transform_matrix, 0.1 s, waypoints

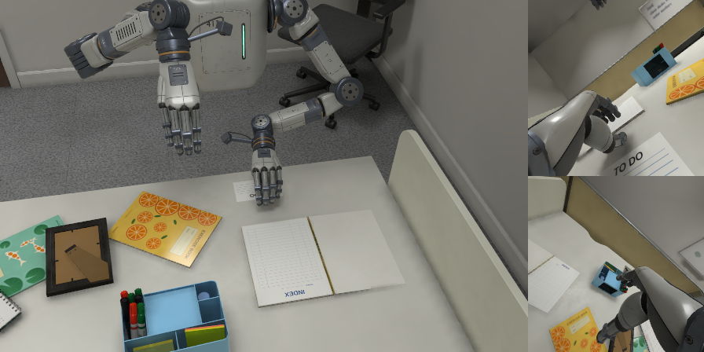R 515 -127 1112, 0 0 -100, 100 0 0, 96, tips 15 -12 123, 21 106 124, 4 106 125, -13 107 122, -28 104 102. L 424 35 786, 67 -9 -74, -73 10 -68, 29, tips 15 -25 124, 21 -70 126, 4 -69 125, -12 -70 122, -28 -72 109. Camera 1342 -150 1760, -71 15 -69, 19 98 1
right matrix: 0.000 1.000 -0.001 0.515 1.000 0.000 0.000 -0.127 0.000 -0.001 -1.000 1.112; gripper: 0.096; thumb: 0.015 -0.012 0.123; index: 0.021 0.106 0.124; middle: 0.004 0.106 0.125; ring: -0.013 0.107 0.122; little: -0.028 0.104 0.102
left matrix: -0.137 -0.729 0.671 0.424 -0.991 0.104 -0.089 0.035 -0.005 -0.677 -0.736 0.786; gripper: 0.029; thumb: 0.015 -0.025 0.124; index: 0.021 -0.070 0.126; middle: 0.004 -0.069 0.125; ring: -0.012 -0.070 0.122; little: -0.028 -0.072 0.109

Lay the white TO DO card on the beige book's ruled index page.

right matrix: 0.000 1.000 0.000 0.515 1.000 0.000 0.000 -0.127 0.000 0.000 -1.000 1.112
left matrix: -0.143 -0.732 0.666 0.424 -0.990 0.110 -0.092 0.035 -0.006 -0.673 -0.740 0.772; gripper: 0.030; thumb: 0.015 -0.024 0.124; index: 0.021 -0.070 0.125; middle: 0.004 -0.070 0.125; ring: -0.012 -0.071 0.122
